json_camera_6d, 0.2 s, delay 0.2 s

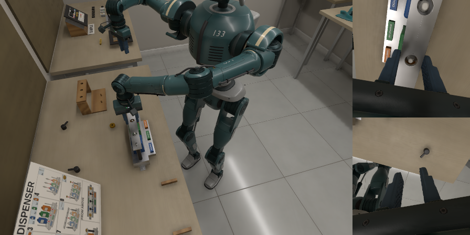R -269 -352 1095, 3 67 75, -71 -51 48, 28. L -199 12 946, 2 66 75, -96 22 -16, 36. Base. Camera 1687, -2 -67 -74
{"right": {"position": [-0.269, -0.352, 1.095], "rotation": [-0.702, 0.544, -0.459, -0.712, -0.510, 0.484], "gripper": 0.028}, "left": {"position": [-0.199, 0.012, 0.946], "rotation": [0.269, 0.720, -0.640, -0.963, 0.216, -0.162], "gripper": 0.036}, "base": [0.000, 0.000, 0.000]}

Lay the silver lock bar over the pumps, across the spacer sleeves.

{"right": {"position": [-0.269, -0.352, 1.095], "rotation": [-0.702, 0.544, -0.459, -0.711, -0.509, 0.484], "gripper": 0.028}, "left": {"position": [-0.196, 0.010, 0.946], "rotation": [0.273, 0.718, -0.640, -0.962, 0.216, -0.167], "gripper": 0.028}, "base": [0.000, 0.000, 0.000]}
